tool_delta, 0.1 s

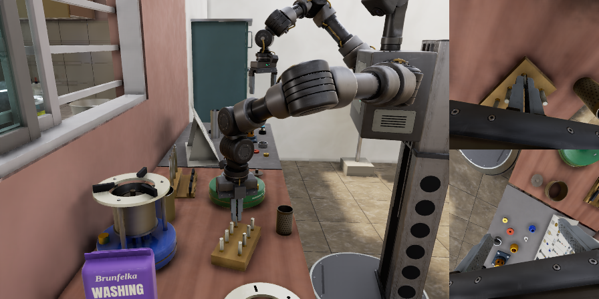R 163 190 1389, 0 100 0, -80 0 -60, 110. L 33 478 827, 0 100 0, 98 0 20, 5. Base. Camera 542, 0 31 95, 100 0 0

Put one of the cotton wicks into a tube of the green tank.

R500500500 L500500495500500500495
